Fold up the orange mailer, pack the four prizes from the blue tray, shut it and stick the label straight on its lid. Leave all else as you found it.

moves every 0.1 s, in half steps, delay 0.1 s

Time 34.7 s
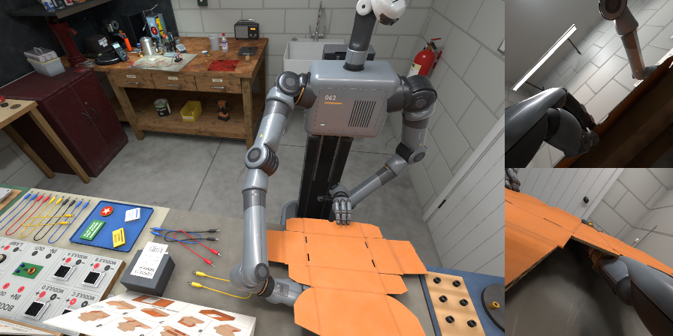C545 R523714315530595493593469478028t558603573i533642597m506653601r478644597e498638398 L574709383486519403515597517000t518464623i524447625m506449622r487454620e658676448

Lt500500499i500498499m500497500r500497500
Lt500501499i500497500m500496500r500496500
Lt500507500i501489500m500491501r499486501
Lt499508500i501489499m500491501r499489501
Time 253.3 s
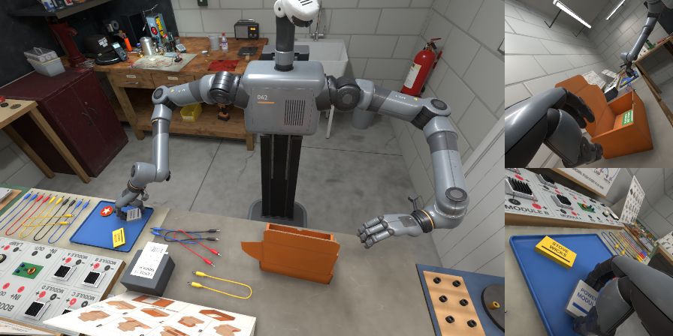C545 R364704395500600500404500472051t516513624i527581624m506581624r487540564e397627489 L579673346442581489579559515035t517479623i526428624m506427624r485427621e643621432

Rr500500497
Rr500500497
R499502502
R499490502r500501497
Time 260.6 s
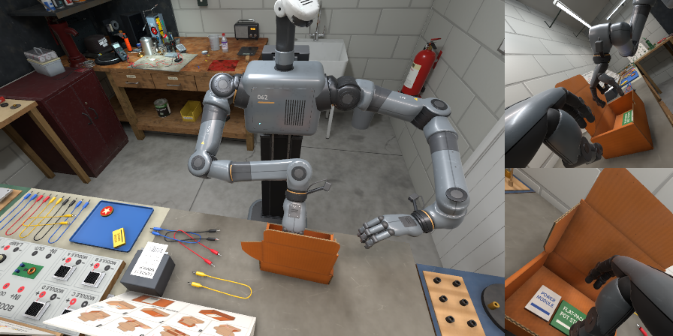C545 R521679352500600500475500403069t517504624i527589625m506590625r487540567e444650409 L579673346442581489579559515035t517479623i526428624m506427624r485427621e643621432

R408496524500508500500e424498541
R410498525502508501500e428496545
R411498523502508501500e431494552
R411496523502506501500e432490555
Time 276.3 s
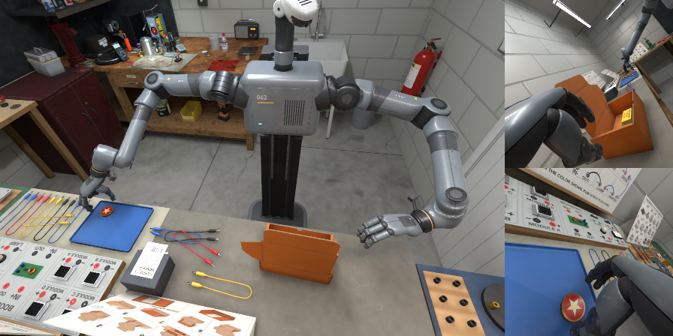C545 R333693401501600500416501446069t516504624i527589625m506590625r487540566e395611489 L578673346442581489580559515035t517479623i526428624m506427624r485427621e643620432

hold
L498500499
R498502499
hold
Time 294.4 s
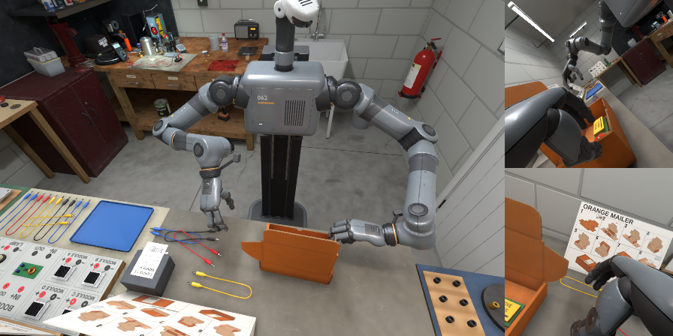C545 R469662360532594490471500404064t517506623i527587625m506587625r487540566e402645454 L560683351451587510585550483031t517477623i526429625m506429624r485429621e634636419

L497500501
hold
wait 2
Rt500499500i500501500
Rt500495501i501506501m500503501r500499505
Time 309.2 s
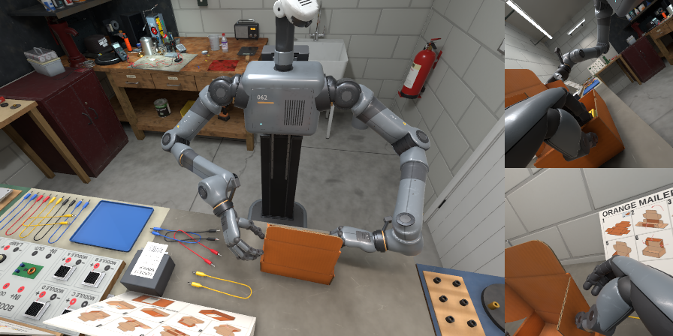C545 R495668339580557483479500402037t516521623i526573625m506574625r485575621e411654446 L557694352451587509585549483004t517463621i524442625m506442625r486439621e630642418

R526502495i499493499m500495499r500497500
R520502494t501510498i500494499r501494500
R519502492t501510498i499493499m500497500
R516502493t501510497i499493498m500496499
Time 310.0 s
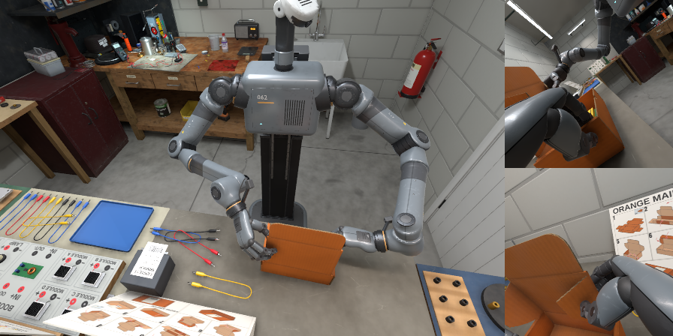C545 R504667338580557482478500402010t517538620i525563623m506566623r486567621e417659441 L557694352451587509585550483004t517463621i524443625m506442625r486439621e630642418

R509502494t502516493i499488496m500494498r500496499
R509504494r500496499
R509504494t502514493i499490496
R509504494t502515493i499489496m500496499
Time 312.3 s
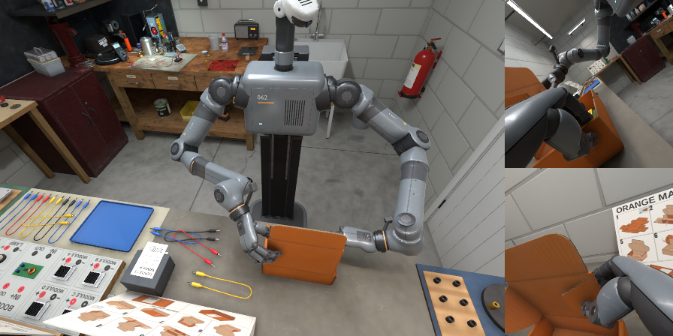C545 R507668335580557482479500402009t516538621i525562624m506564624r486566620e420659438 L557694352451587509585550483004t517463622i524443625m506442625r486440620e630642419

Rt501473502i502521500m500518500r499513501
Rt502468500i502523500m500517500r499515501
Rt502473498i501511500m500509500r499512500
Rt502482498i500502500r499506500
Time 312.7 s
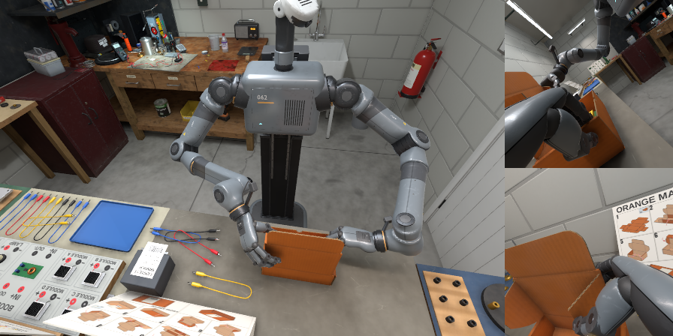C545 R507668335580557483479500402060t517507623i527586624m506583624r484582621e420659438 L557694352451587509585549483004t517463622i524442625m506442625r486440620e630642418

Rt500498500r500501500 Lt503472487
Rt499510502i500498501
R497502498t499513502
R496502500t499512501
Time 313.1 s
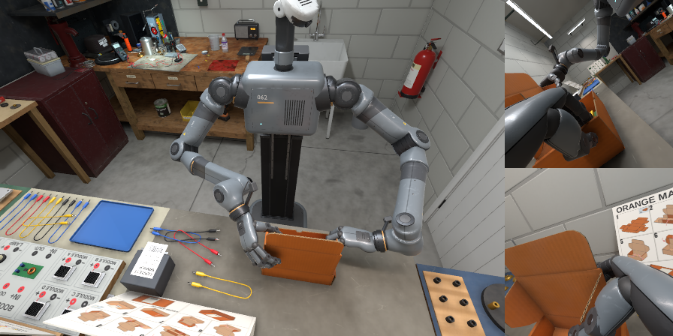C545 R507668335580557483479500402065t518502623i527585625m506584624r484585621e420659438 L557694352451587509585549483004t517463621i524442625m506442625r486440620e630642418

R495502501t499509501i500499500
R491502504t499506500
R487502506t499504500
R482502506
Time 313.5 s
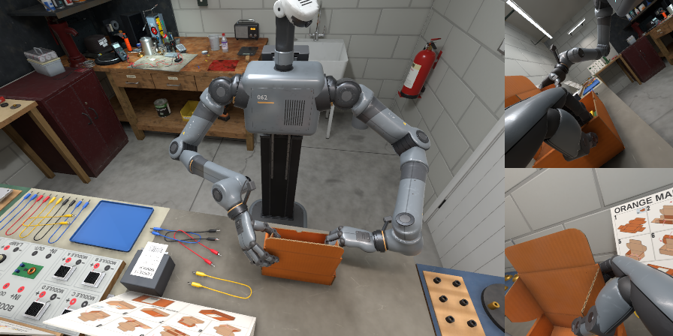C545 R505668337580557482479500402056t517511624i527584625m506584624r484585621e418659440 L557694352451587509585549483004t517463621i524442625m506442625r486440620e630642418

R480502506
R476502509t499501500
R473502510
R467502508t499500500
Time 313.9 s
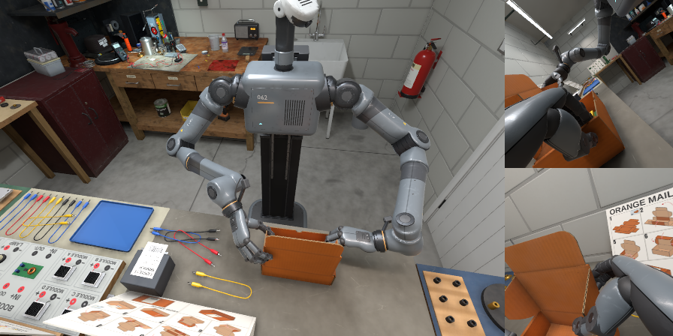C545 R500668339580557482479500402057t516511624i527585625m506585624r484585621e415658443 L557694352451587509585549483004t517463621i524442625m506442625r486440620e630642418

R460500508
R451500512t500499500i500498500e461466526
R442502514t501502500i500498500m500497501r500497500
R434500516500508500500t501505500i500498500m500499500
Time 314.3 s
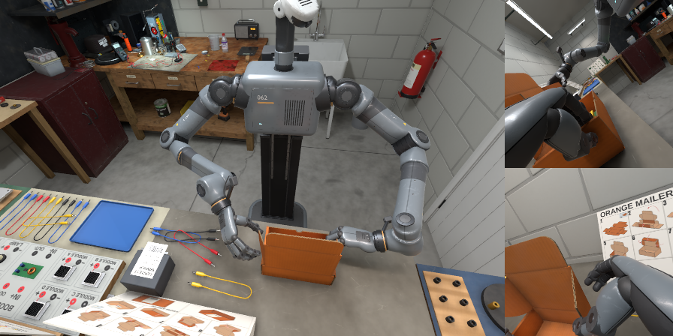C545 R491668342580557482478500402056t516511624i527584625m506584624r484584621e409653448 L557694352451587509585549483004t517463621i524442625m506442625r486440620e630642418

R437502516500514500500t502515498i499492499m500496499
R463502511500510500500t500499500i500498500m500498500
R487502502t500496500
hold
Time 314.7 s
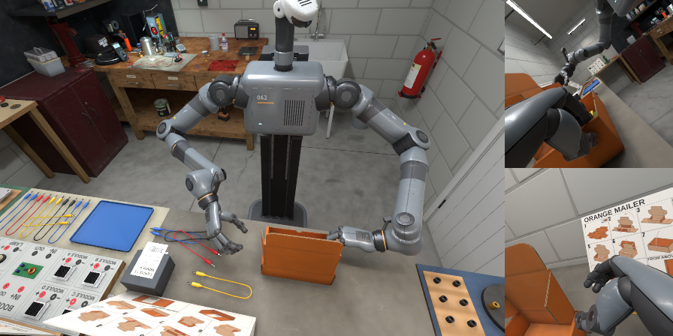C545 R480668345579557477472500404045t517518623i526579625m506581624r484582621e404649458 L557694352452587509585549483004t517463621i524442625m506442625r486440620e630642418

hold
R519500484500494500500t500500501r500498500
R535500470500488500500t500506500i500497500m500498500r500496500
R542502462502486501500t500502500i500498500r500498500
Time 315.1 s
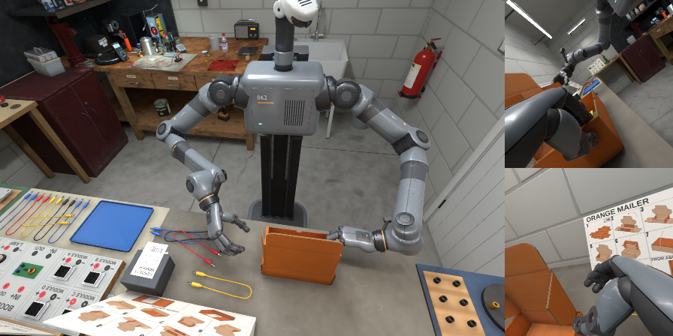C545 R482667343579557479475499403051t517513624i527580625m506581625r484581621e404649456 L557694352452587509585549483004t517463621i524442625m506442625r486440620e630642418

R542502465502486501500t500506499i500496499r500496500
R549502476t501514498i499491499m500495499
R555502486500498500500t500503500i500496500m500495500r500495500
R551500489500500500500t500505500i500497500m500497500
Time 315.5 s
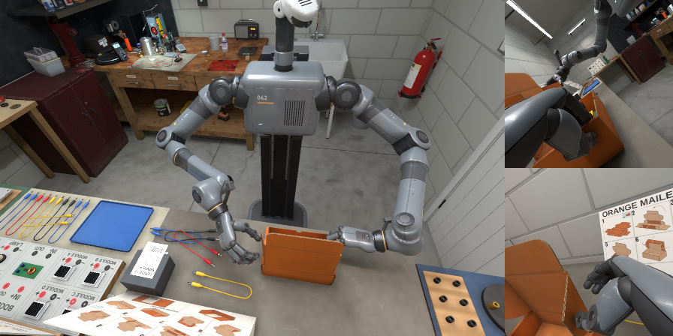C545 R493668337581557486483500402034t517524623i526573624m506577624r485577621e407649444 L557694352452587509585549483004t517463621i524442625m506442625r486440620e630642418

R542500488t501509498i500494499m500495499r500497500
R530500490t501513497i499492499m500495499
R520502491t501510498m500495499r501494500
R518502494t500503500i500497500m500498500e509502489
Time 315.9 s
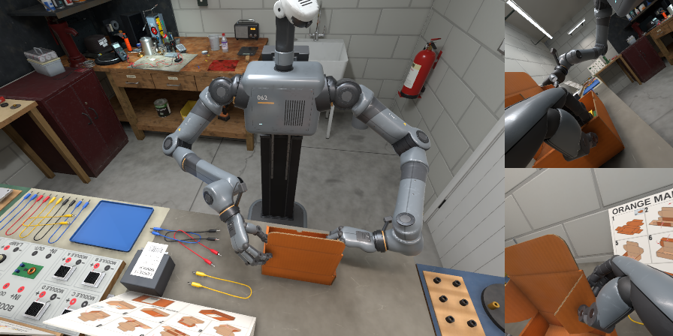C545 R501667335581558486483500402021t517532621i525568624m506571624r485573621e413654440 L557694352451587509585549483004t517463621i524442625m506442625r486440620e630642418

R518502494t500499500e508502491
R516502493t500498501
R514502492t501503500i500495499m500497500r500496500
R511502493t501510497i499493498m500495499
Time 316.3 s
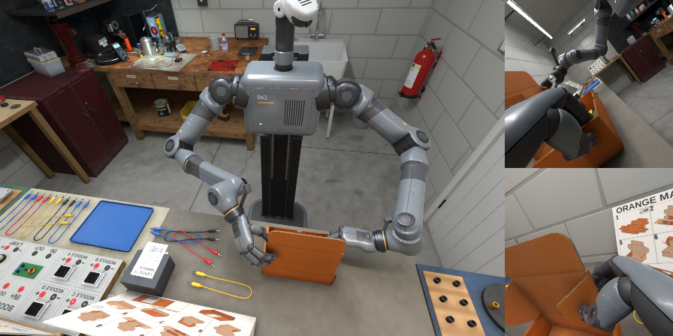C545 R504668334581557486483500402020t517532622i525567624m506570624r486568621e415655437 L557694352451587509585549483004t517463621i524442625m506442625r486440620e630642418

R511502493t502514496i499492498m500495499
R511502493t502519493i499489497m500494499
R509500494t501510496i499493498m500498499
R507500492t500502500i500495499m500498500r500496500
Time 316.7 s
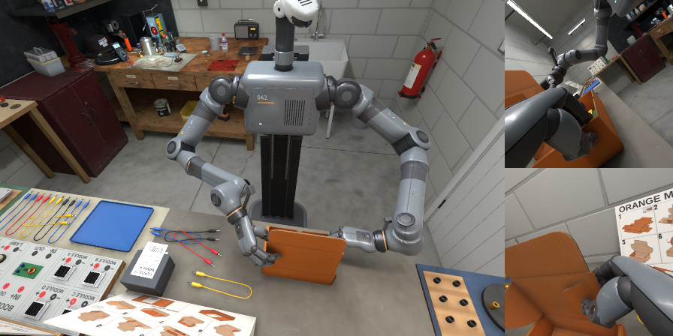C545 R506668333581557486483500402003t518542619i525561622m506563623r486564621e417656436 L557694352451587509585550483004t517463621i524442625m506442625r486440620e630642418

R507502492t501502500i500494499m500498500
R504502493t501507498i499492498m500497500
R504504493t502512495i499491497m500496499r500495498
R504504493t502516493i499490496 L496514502
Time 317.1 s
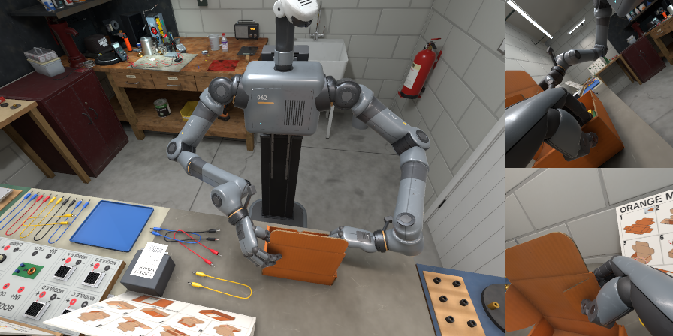C545 R507667332581557486482500402003t517541620i525559623m506561623r486562622e418656435 L557694352451587509585550483004t517463621i524442625m506442625r486440620e630642418

R504504493t503519491i499488495m500496498r500495498
Rt503521490i499486495m500495498
hold
Rt504523489i499484494m500493498
Ri499483494m500492498
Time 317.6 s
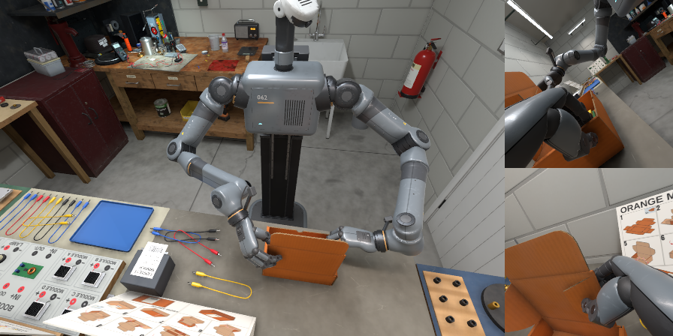C545 R507667331581557485482500402001t517542620i525559623m506560623r486561621e419656434 L557694352451587509585549483004t517463622i524442625m506443625r486440620e630642419

hold
Rt504523489i499483493m500492497
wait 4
R506504494500494500500t502513495i499491497m500496498r500498499
R505504491500492500500t500500499i500499500m500499500r500499500
R504506493t500499500i500501500m500501500r500501500 Li498524488r500502500
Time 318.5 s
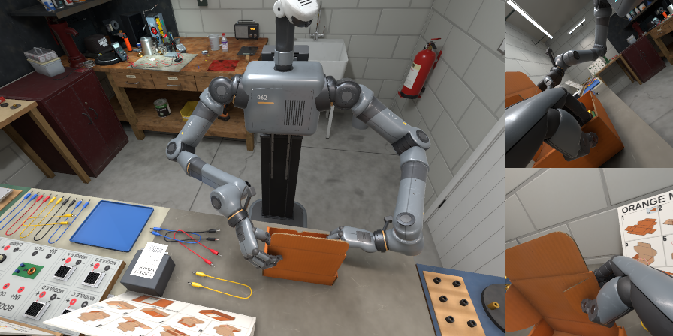C545 R507667331581557487485499401002t517541621i525559623m506560623r486560621e418655434 L557694352451587509585549483004t517463622i524442625m506443625r486441620e630642419

R503506495502498501500t500499500i500502500m500502500r500502500
R501504498t500499500i500502500m500503500r500503500
R496502500t500498500i500503500m500503500r500504500
R492500502t500488501i501510500m500509500r499509500 Lr500503499
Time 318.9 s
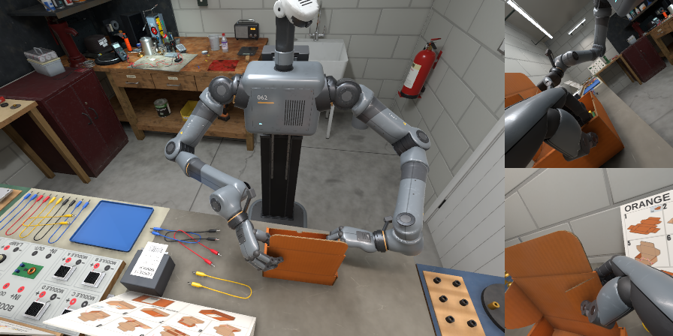C545 R507668331581558489486500401008t516538621i525562624m506562623r486563621e418654432 L557694352451587509585550483004t517463621i524442625m506443625r486440621e630642419

R489500503t501478502i502518500m500514501r499511500
R486502503t502471501i502520500m500516501r499512500
R485502505t502474500i501511501r499511500
R485502505t501481499i500503500
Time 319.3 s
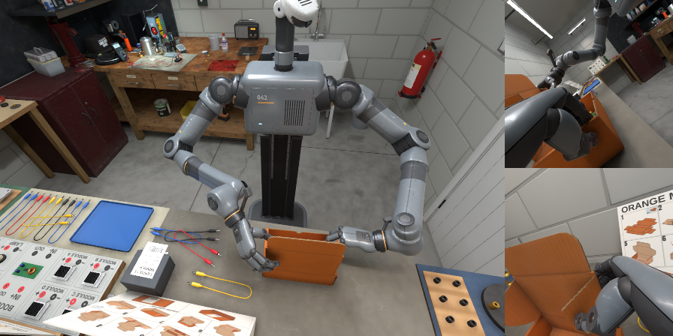C545 R504668332581558488486500401050t517513623i527581624m506578624r485575621e416653434 L557694352451587509585549483004t517463621i524442625m506442625r486440621e630642419

R485502505t500499500i500498500
R486502501t499508501
R485502498t499510501
R485500498
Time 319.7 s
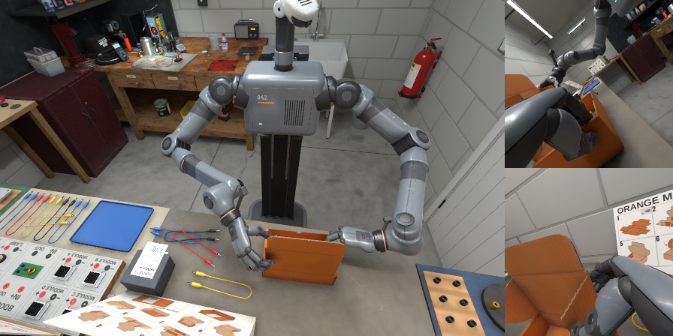C545 R501668333581558488486500401056t517508623i527581624m506581624r484581621e414652436 L557694352451587509585549483004t517463621i524442625m506442625r486440621e630642418

R485500498
R486502496
R488502497t500501500
R488502497
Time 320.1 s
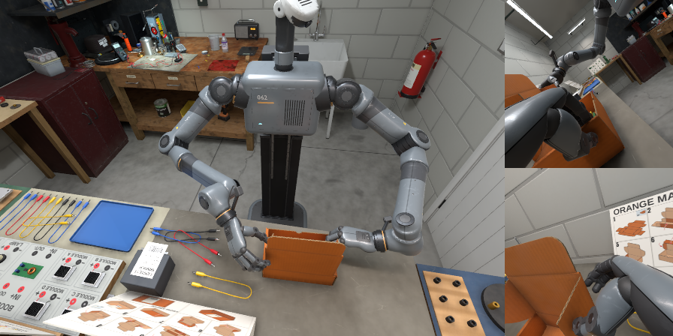C545 R498668333581558489486500401052t517512623i527581624m506581624r484581621e412650437 L557694352452587509585549483004t517463621i524442625m506442625r486440621e630642418

R487502499
R486502501
R486502501
R485502502
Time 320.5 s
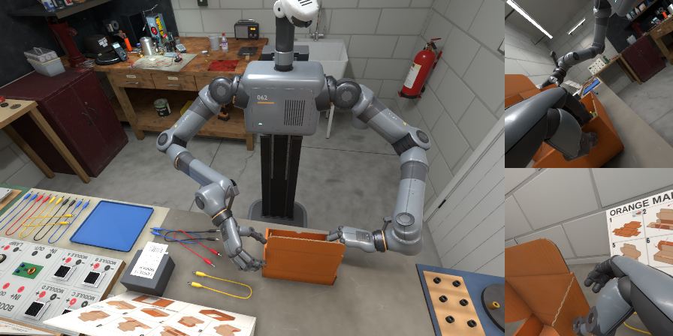C545 R495668333581557488486500401052t517512623i527581624m506581624r484581621e410649438 L557694352452587509585549483004t517463621i524442625m506442625r486440621e630642418

R482500503
R474500505
R464502506501502498500
R449502511501508498500
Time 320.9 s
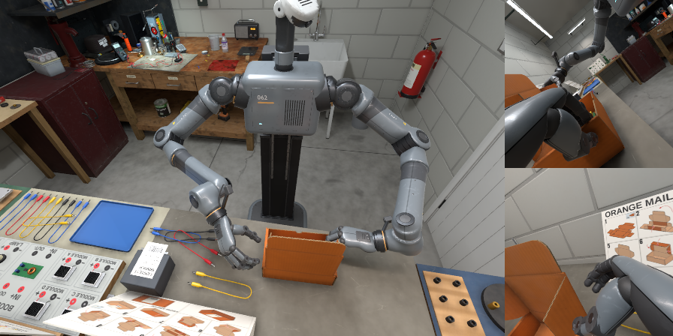C545 R490668334581557488486500401052t517512623i527581624m506581624r484581621e407646440 L557694352451587509585549483004t517463621i524442625m506442625r486440621e630642418

R442502514500512500500
R463500511500510500500
hold
R500502496
